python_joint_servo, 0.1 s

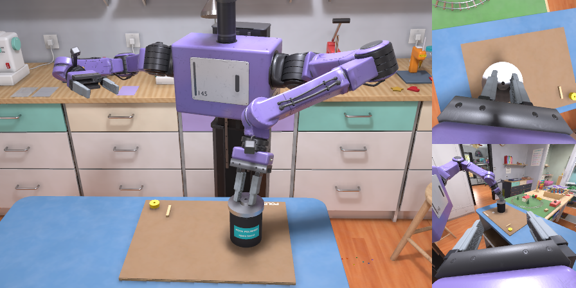R joints 116 133 75 131 0 -83 122, 322 -320 294, 39 91 -12, 91 -37 18, 94. L joints 129 54 48 121 61 66 46, 525 208 140, 46 -4 -89, -9 -100 1, 29. Torso joints 708. Camera 1386 466 773, -82 -32 -47, -35 94 -3
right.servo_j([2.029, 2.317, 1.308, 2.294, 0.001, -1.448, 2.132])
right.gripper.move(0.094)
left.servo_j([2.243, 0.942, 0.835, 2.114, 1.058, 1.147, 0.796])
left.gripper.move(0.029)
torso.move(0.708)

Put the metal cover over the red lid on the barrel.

left.servo_j([2.228, 0.940, 0.829, 2.114, 1.041, 1.133, 0.813])
left.gripper.move(0.000)
